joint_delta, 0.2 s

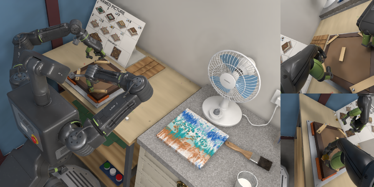R joints 117 10 -104 115 77 -50 64, 354 118 64, 0 0 -100, 61 79 0, 13, tips 7 32 123, 25 58 124, 7 63 126, -10 43 56, -22 42 51. L joints 92 62 -72 102 99 -72 -7, 490 241 115, 0 0 -100, -68 73 0, 17, tips 16 -24 107, 17 -70 108, 6 -43 74, -10 -40 66, -21 -39 60. Torso joints 268. Base. Camera -358 -825 1191, 55 46 -70, 70 -71 8

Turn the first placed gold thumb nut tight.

R501499500499500497506487t515534485i496487494m498480490r500500500l500500500 L500499500500500500500501t500500500i500500500m500500500r500500500l500500500 B500500500
